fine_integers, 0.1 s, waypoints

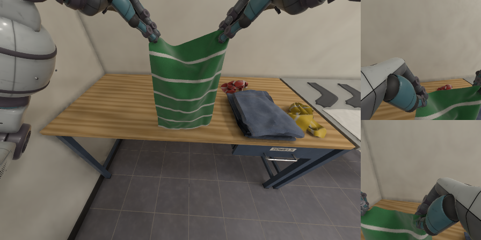R 670 -81 1255, 18 65 -74, 97 2 26, 0, tips 19 48 153, 30 64 155, 6 60 154. L 666 129 1251, 21 -64 -74, -97 -2 -26, 0, tips 22 -50 154, 32 -60 154, 6 -60 155. Base. Head 5 45. Camera 236 7 1324, 70 6 -71, 9 -100 0
67030,-8084,125469,-17713,-19985,-9306,0,1913,4768,15291,2970,6372,15487,622,6004,15394,66570,12929,125067,18265,-19636,9445,0,2212,-4976,15404,3199,-5977,15409,591,-5961,15453,0,0,0,875,7854

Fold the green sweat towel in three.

67036,-7998,125362,-17772,-20002,-9068,0,2475,7693,14075,2833,4325,14547,697,5170,14951,66596,12960,124930,18264,-19637,9444,42,2526,-8186,14023,2839,-4212,14612,640,-5077,14946,-10,32,-1,877,7854
